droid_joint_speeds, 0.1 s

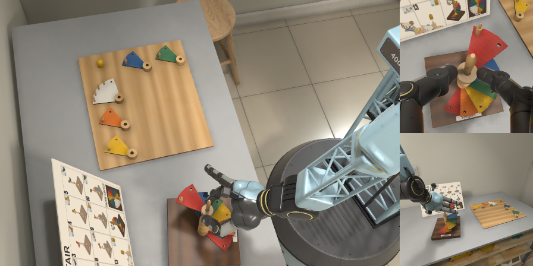R joints -27 56 -14 121 56 -30 92, 694 6 207, 50 -43 -75, -62 -78 3, 24, tips 0 -24 175, 30 104 173, 0 24 177, -30 95 176. Torso joints 774. Camera 987 344 1433, -27 -39 -88, -88 47 6

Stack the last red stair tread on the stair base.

[0.07, 0.19, 0.08, -0.11, -0.08, -0.08, 0.10, 0.94, 0.000, 0.000, 0.000, 0.000, 0.000, 0.000, 0.000, 0.000, 0.000, 0.000, 0.000, 0.000, 0.001]
